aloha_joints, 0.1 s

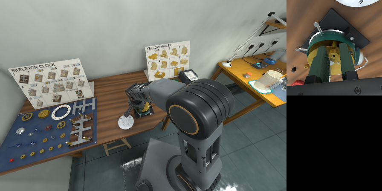R joints -53 20 114 -10 46 65, 324 316 75, 10 -7 -99, 10 99 -6, 20. Torso joints 472. Base. Head 17 52. Camera 12 189 643, 59 18 -79, 29 -96 0
[-0.930, 0.349, 1.984, -0.166, 0.808, 1.142, 0.22, 0.472, 0.000, 0.000, 0.000, 0.298, 0.909]

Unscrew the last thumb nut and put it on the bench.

[-0.930, 0.348, 1.983, -0.166, 0.810, 1.144, 0.00, 0.472, 0.000, 0.000, 0.000, 0.297, 0.909]
